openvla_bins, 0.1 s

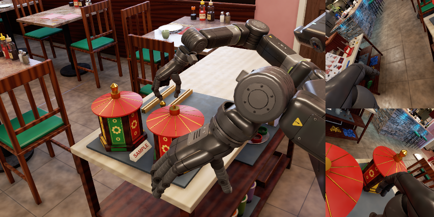R 20 -49 1161, 8 86 51, -100 9 0, 42, tips 15 18 124, 24 75 125, 6 75 125, -10 41 65, -21 40 59. L 54 136 557, 8 86 51, 98 2 -19, 96, tips 15 12 123, 21 -106 124, 4 -106 125, -13 -107 122, -28 -104 102. Base. Camera 748, -8 -86 -51

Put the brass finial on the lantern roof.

126 127 147 127 120 123 111 128 128 128 128 128 128 128 128 128 128 128 128 128 127 129 128 128 128 128 128 128 255 128 128 128 128 128 128 128 128 128 128 128 128 128 128 128 128 128 128
